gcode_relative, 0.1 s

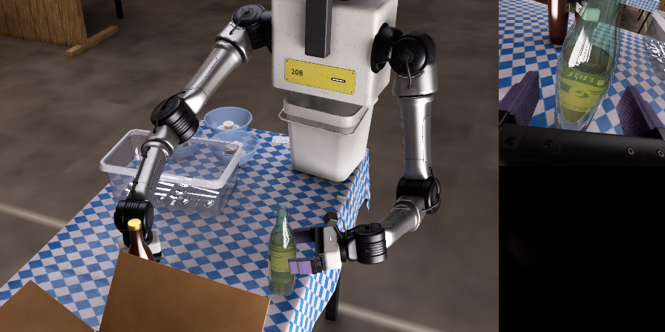R 682 -200 27, 0 0 -100, 71 -71 0, 54. L 539 141 118, 41 -90 -15, -91 -41 0, 94. Base. Camera 1542 601 1058, -73 -42 -54, -48 88 -3

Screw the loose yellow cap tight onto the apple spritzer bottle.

T1 G91 G1 X-0.1 Y-0.8 Z-4.1 A0.3 B0.2 C0.0 S43.5
T2 G91 G1 X2.5 Y-6.9 Z-0.6 A0.0 B0.0 C0.0 S83.0
